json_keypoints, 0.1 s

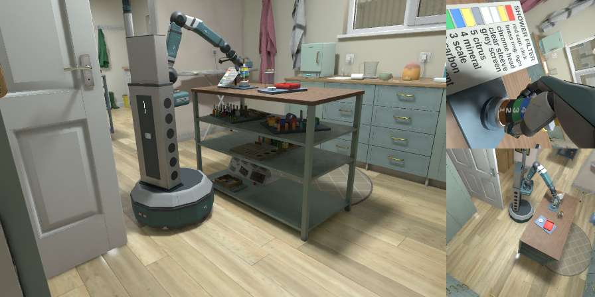R 523 -276 907, -1 -41 -91, 100 -3 0, 50, tips 15 12 125, 21 78 125, 4 77 126. Base. Camera -1295 -1372 1050, 77 55 -30, 57 -82 -4
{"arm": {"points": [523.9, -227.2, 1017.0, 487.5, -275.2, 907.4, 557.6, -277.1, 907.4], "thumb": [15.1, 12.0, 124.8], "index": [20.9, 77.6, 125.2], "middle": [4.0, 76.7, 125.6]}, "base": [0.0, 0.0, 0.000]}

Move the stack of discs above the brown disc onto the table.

{"arm": {"points": [523.7, -227.3, 1017.0, 496.4, -275.4, 907.4, 548.5, -276.8, 907.4], "thumb": [16.1, 29.1, 122.8], "index": [20.9, 66.3, 124.2], "middle": [4.0, 71.7, 124.6]}}
